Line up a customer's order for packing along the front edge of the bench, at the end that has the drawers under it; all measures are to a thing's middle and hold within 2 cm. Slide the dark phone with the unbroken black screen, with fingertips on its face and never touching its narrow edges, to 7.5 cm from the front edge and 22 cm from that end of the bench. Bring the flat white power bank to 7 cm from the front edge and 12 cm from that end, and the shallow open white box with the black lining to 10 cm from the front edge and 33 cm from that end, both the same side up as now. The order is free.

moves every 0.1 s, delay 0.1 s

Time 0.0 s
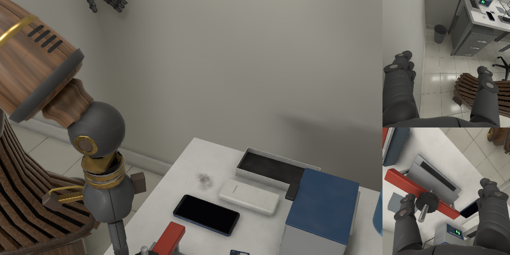C536 R469635358500600500468500595126t500425645i523574647m500574647r477574647e412517380 L422630626561557446446480418126t500576645i523426647m500426647r477426647e312562632

hold
R503498498500501499500
R509494495499502498500
R516491492499504496500
R521488490499505494500
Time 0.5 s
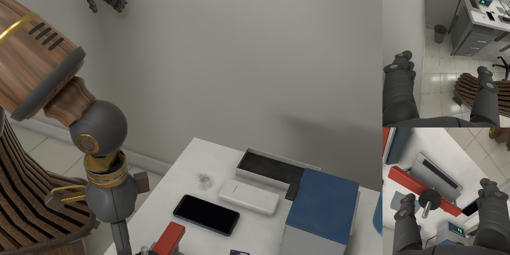C536 R471634357501600500469501595126t500425645i523574647m500574647r477574647e412516380 L422630626561557446446480418126t500576645i523426647m500426647r477426647e312562632

R527486492501507491500
R534485494502510487500
R539486501505513483500
R542488510509514480500
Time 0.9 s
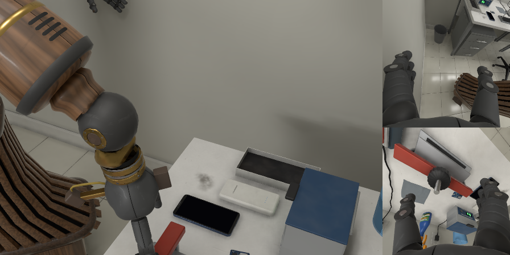C536 R486628354519598500484503599126t500425645i523574647m500574647r477574647e414515380 L422630626561557446446480418126t500576645i523426647m500426647r477426647e312562632

R542492519512515478500
R539497525514517477500
R534499529516518477500
R530500532516519478500
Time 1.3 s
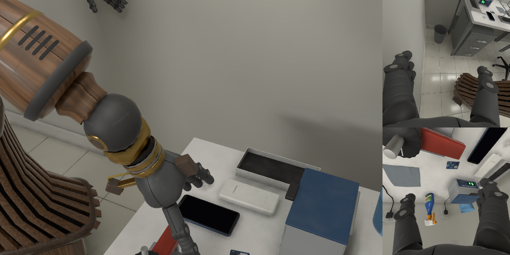C536 R504624363551586509507486599126t500425645i523574647m500574647r477574647e412520380 L422630626561557446446480418126t500576645i523426647m500426647r477426647e312562632

R526502533516520480500
R523502533517520481500
R520503531518522483500
R517504530518523485500
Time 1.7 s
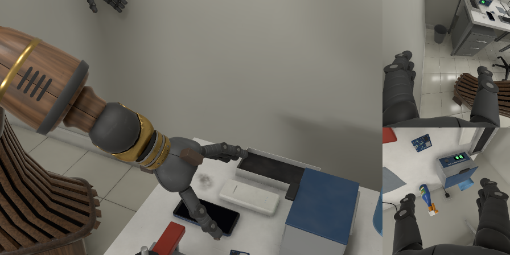C536 R515624375574567508526461588126t500425645i523574647m500574647r477574647e405533382 L422630626561557446446480418126t500576645i523426647m500426647r477426647e312562632

R514505529517523487500
R511506527516522490500
R509507527516522492500
R508509528517524493500
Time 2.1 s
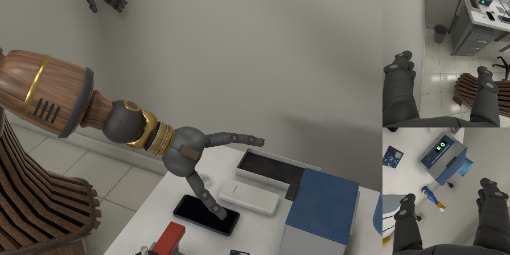C536 R522626387586550495542434562126t500425645i523574647m500574647r477574647e400549389 L422630626561557446446480418126t500576645i523426647m500426647r477426647e312562632

R507511530518526494500
R505512532518527496500
R504513534518527498500
R504514535517526500500
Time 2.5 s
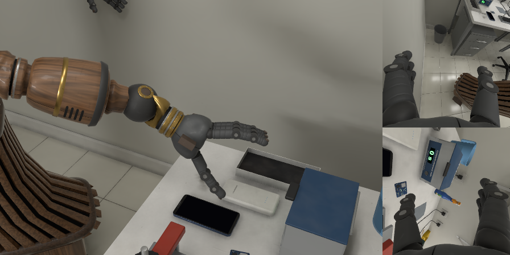C536 R525630399584547474552418521126t500425645i523574647m500574647r477574647e399567404 L422630626561557446446480418126t500576645i523426647m500426647r477426647e312562632

R504513537516526501500
R504512538515526501500
R504510536513524501500
R504507531510521502500
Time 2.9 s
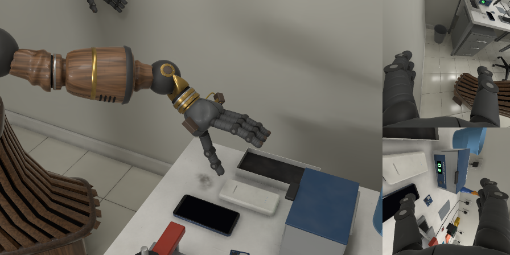C536 R527637417567557453551418473126t500425645i523574647m500574647r477574647e405580425 L422630626561557446446480418126t500576645i523426647m500426647r477426647e312562632

R503504526507518502500
R502501520504514502500
R502500514502509501500
R501500506501504500500
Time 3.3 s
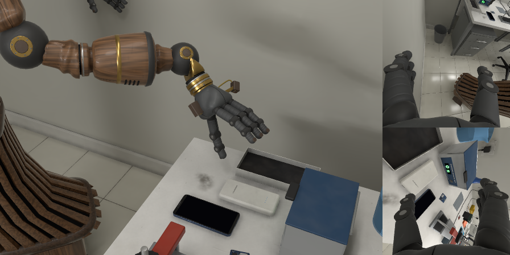C536 R528639428553564444544423454126t500425645i523574647m500574647r477574647e414584442 L422630626561557446446480418126t500576645i523426647m500426647r477426647e312562632

hold
R500499499
hold
hold
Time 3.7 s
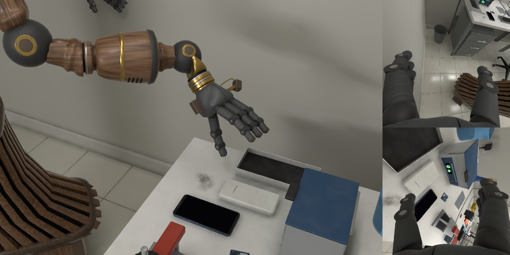C536 R528639429552564443543423452126t500425645i523574647m500574647r477574647e416585444 L422630626561557446446480418126t500576645i523426647m500426647r477426647e312562632

hold
Rt500512505i500494503m500494503r500494503
Rt500539511i500482507m500482507r500482507
Rt500572506i500459510m500459510r500459510
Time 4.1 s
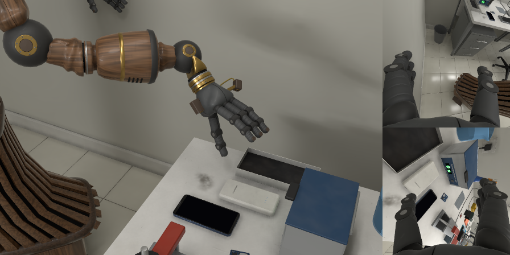C536 R528639429552564443543423453126t500426646i523573647m500573647r477573647e416585444 L422630626561557446446480418126t500576645i523426647m500426647r477426647e312562632

Rt500595488i500447507m500447507r500447507
Rt500586474i500452502m500452502r500452502
hold
hold
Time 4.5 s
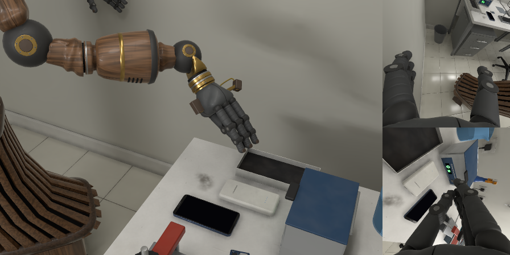C536 R528639429552564443543423453000t500516646i523518657m500526658r477518657e416585444 L422630626561557446446480418126t500576645i523426647m500426647r477426647e312562632

Rt500521486m500483498
Rt500518487m500480498
R500503500t500517486m500482499e501503501 L500503500e500503500
R500510500t500515487m500479498e501511501 L500510500e500510500
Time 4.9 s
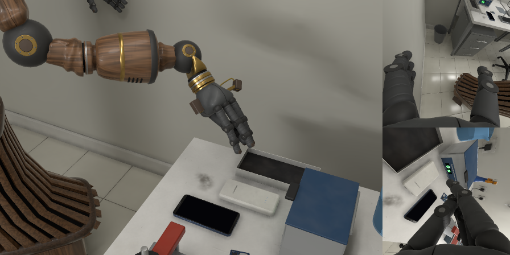C536 R528639429552564443543423453000t500521643i523509655m500532658r477509655e416585444 L422631626561557446446480418126t500576645i523426647m500426647r477426647e312562632

R500518500t500517485m500479498e500518501 L500518500e500518500
R500523500t500518484m500480498e501521501 L500523500e501523498
R500525500t500518483m500482499e501521502 L500525500e501524497
R500522500t500518483e501520501 L500522500e501522498
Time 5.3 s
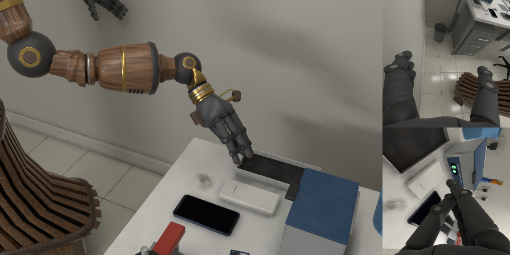C536 R528648429552564443543423453000t500519643i523509655m500530658r477509655e416591444 L422640626561557446446480418126t500576645i523426647m500426647r477426647e312570631

R499519500t500518482m500483499e500520500 L500518500e500519500
R499518500t500517482e500519500 L499518500e499518501
R499517500t500513486m500483499e500519500 L499517500e499517502
R500511500m500484499e500518498 L500511500e497513505
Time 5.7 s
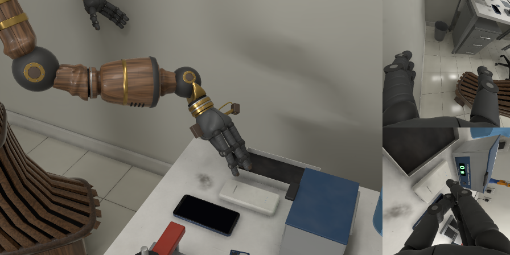C536 R528657429552564443543423453000t500518642i523509655m500531658r477509655e416600445 L422649626561557446446480418126t500576645i523426647m500426647r477426647e313579631

Rt500514485m500492500
Rt500514485m500487499
Rt500514485m500493500
Rt500515485m500487499
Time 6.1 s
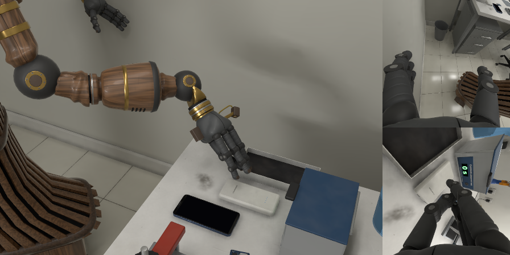C536 R528659429552564443543423453000t500517641i523509655m500529658r477509655e416605444 L422650626561557446446480418126t500576645i523426647m500426647r477426647e312582632

Rt500519482m500492500
R502502498t500516486
R505509494m500493500
R509516490m500487499
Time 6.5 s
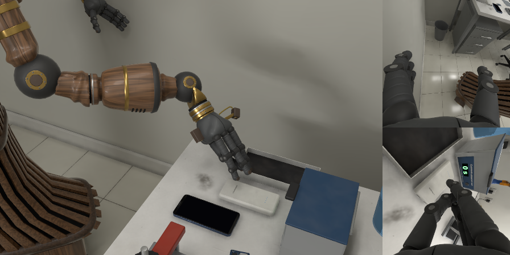C536 R529659429552564443543423453000t500517640i523509655m500530658r477509655e416604444 L422650626561557446446480418126t500576645i523426647m500426647r477426647e312582632

R510522489t500513488
R509523490t500516485m500493500
R505518495t500514488m500487499
R501512499t500517486m500493500
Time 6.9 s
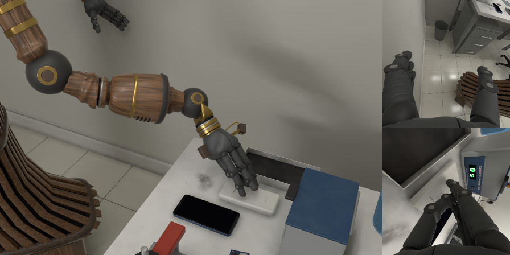C536 R533668424552564443543423453000t500517640i523509655m500530658r477509655e422603446 L422650626561557446446480418126t500576645i523426647m500426647r477426647e312582632

R499509500t500514489m500486498
R500507500
hold
Rt500512490m500487498
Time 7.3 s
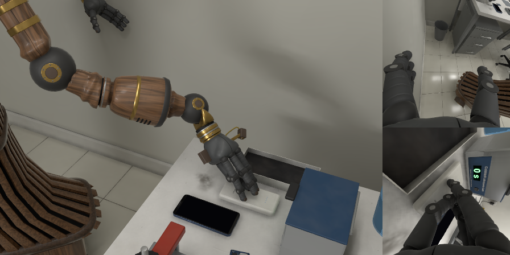C536 R533672424552564443543423453000t500521638i523511656m500530657r477511656e424602448 L422650626561557446446480418126t500576645i523426647m500426647r477426647e312582632

R500504499t500509492
Rt500510491i500497499m500486498r500497499
R497504501t500510491m500485498
R490504504t500509492m500488499
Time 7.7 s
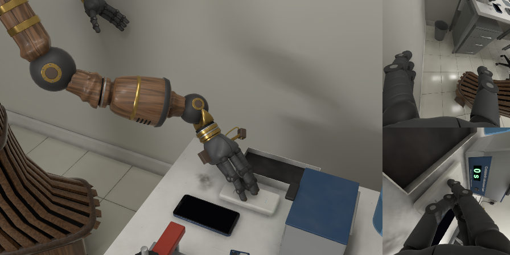C536 R533672424552563443543423453000t500521638i523511656m500530657r477511656e424602448 L422650626561557446446480418126t500576645i523426647m500426647r477426647e312582632

R483504509t500510491i500495499m500484498r500495499
R475503514i500495499m500488500r500495499
R470502517t500511490i500494499m500484499
R468502518t500510491i500493499m500487500r500493499
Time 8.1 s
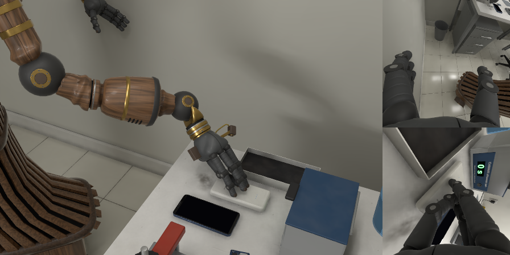C536 R525672429552564443543423453000t500521638i523514656m500531657r477514656e417605447 L422650626561557446446480418126t500576645i523426647m500426647r477426647e312582632

R468503518t500511490i500492498r500492498
R468503518t500510491i500491498m500486499r500491498
R468503519t500511490m500487499
R468503519i500490498r500490498
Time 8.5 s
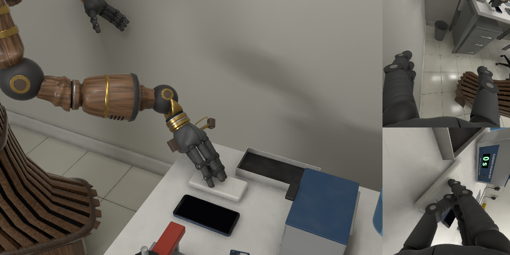C536 R514672436553563443543423453000t500521638i523512656m500532658r477512656e404609449 L422650626561557446446480418126t500576645i523426647m500426647r477426647e312582632

R472504521t500509492m500486498
R482504524t500510492i500491498r500490497
R492504525t500509493i500493498m500486498r500489497
R500504521t500511491m500486498
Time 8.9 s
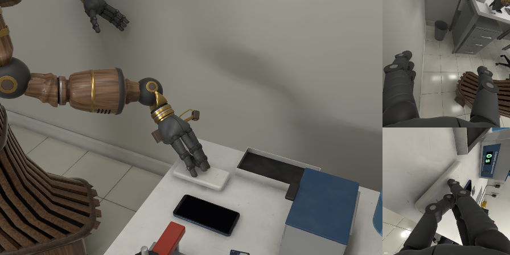C536 R504672445553563443542423453000t500521638i523512656m500530657r477512656e394611454 L422650626561557446446480418126t500576645i523426647m500426647r477426647e312582632

R503504514t500509492i500493498m500487499r500489497
R502504507t500511491i500490497m500484498
Rt500509492i500490497m500487499r500489497
Rt500510491i500490497m500484498
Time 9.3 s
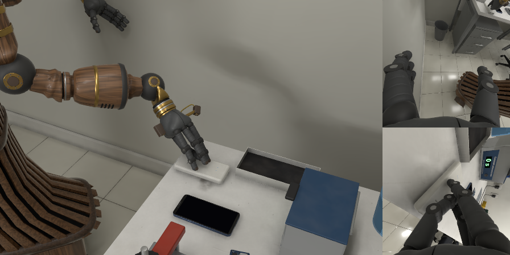C536 R504672451552563443542422453000t500522638i523511656m500530657r477510656e395611459 L422650626561557446446480418126t500576645i523426647m500426647r477426647e312582632

Rt500510490i500490497m500487500r500489497
R499501501t500509491i500490497m500483499
R499491500t500510491m500486499
R499483493501501502500i500491497
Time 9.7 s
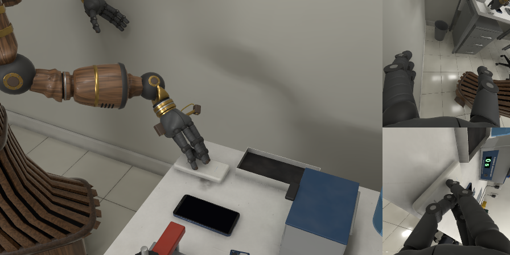C536 R504671451552563443543423453000t500522638i523507655m500531657r477507655e395611459 L422650626561557446446480418126t500576645i523426647m500426647r477426647e312582632

R499479477501502501500t500509492i500499500r500498499
R498481463501503500500t500510492i500506502r500506502
R498487454501504501500t500509493i500508503m500486498r500508502
R498492450501505501500t500510492r500507502
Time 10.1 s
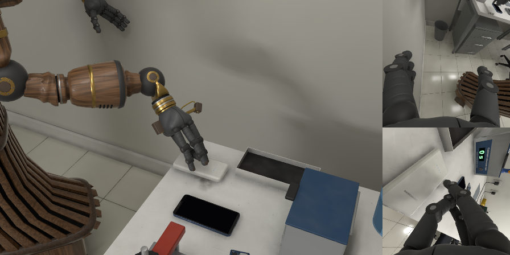C536 R504663439549565442542424450000t500522638i523505654m500531657r477504654e394610450 L422650626561557445446480418126t500576645i523426647m500426647r477426647e312582632

R498495452501505501500t500509493m500485497 L500500499
R499495461500504501500t500510491m500483497 L500500500
R500496472500503500500t500508492m500487499
R499498482500502500500t500509491 L499500501
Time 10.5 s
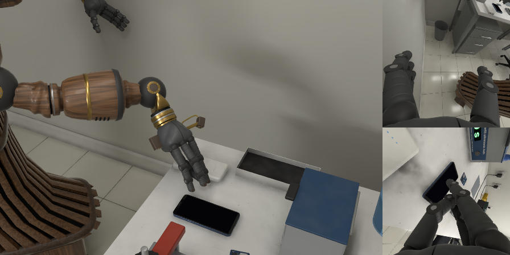C536 R503661421545566440540425447000t500523637i523509656m500530656r477509655e396605432 L422650626561557446446480418126t500576645i523426647m500426647r477426647e312582632

R499499492t500509492m500488500
Rt500511490
Rt500508493m500487499
Rt500509492m500485498 L501500500
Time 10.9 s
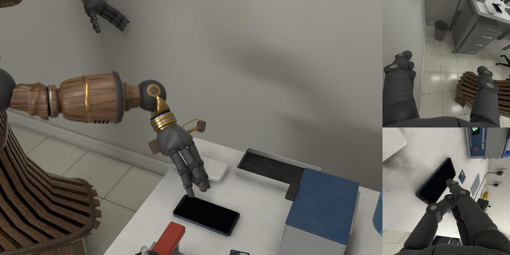C536 R503661417544566439539425446000t500523637i523509656m500532657r477509655e397603428 L422650626561557446446480418126t500576645i523426647m500426647r477426647e312582632

R501502497t500507494
R504509493t500509493m500485498
R506515489t500508494m500484497
R509521488t500509492m500488499 L500499499
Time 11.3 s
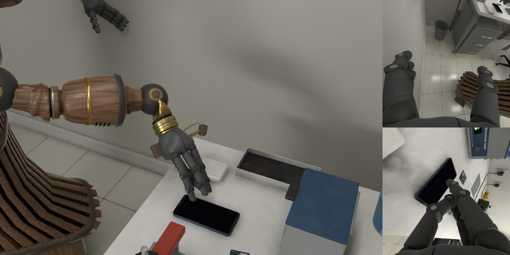C536 R504663416544566439539425447000t500523637i523509656m500531656r477509655e398603428 L421650626561557446446480418126t500576645i523426647m500426647r477426647e312582632

R509523489t500508493 L502500500
R505519494t500508492
R501513498t500507494
R500509499t500508493m500483498
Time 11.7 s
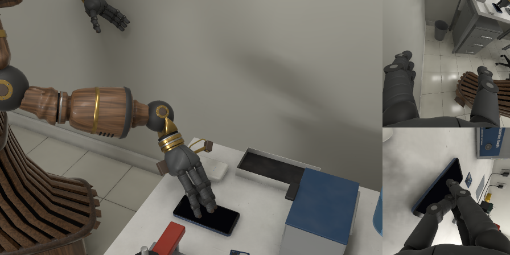C536 R507672411544566439539425446000t500524636i523509656m500532656r477509655e402604431 L422650626561557446446480418126t500576645i523426647m500426647r477426647e312582632

R499507500i500502500m500486499
Rt500507494i500502500m500487499
hold
Rt500509493i500496499
